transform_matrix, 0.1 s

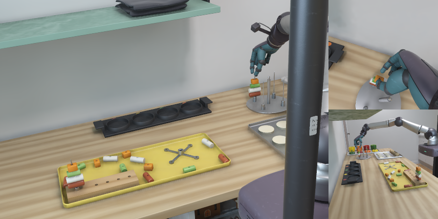R 760 -232 952, -1 32 -95, 99 -13 -5, 9, tips 16 29 124, 16 64 125, 6 44 74, -10 40 66, -21 39 59. Base. Camera -553 526 1498, 87 -26 -41, -32 -94 -9
matrix: 0.138 0.990 -0.006 0.760 0.940 -0.130 0.315 -0.232 0.311 -0.049 -0.949 0.952; gripper: 0.009; thumb: 0.016 0.029 0.124; index: 0.016 0.064 0.125; middle: 0.006 0.044 0.074; ring: -0.010 0.040 0.066; little: -0.021 0.039 0.059
base: 0.000 0.000 0.000

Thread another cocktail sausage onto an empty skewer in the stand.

matrix: 0.013 0.999 -0.030 0.739 0.925 0.000 0.380 -0.194 0.379 -0.033 -0.925 0.987; gripper: 0.011; thumb: 0.015 0.029 0.124; index: 0.015 0.065 0.126; middle: 0.006 0.044 0.075; ring: -0.011 0.040 0.066; little: -0.021 0.039 0.060
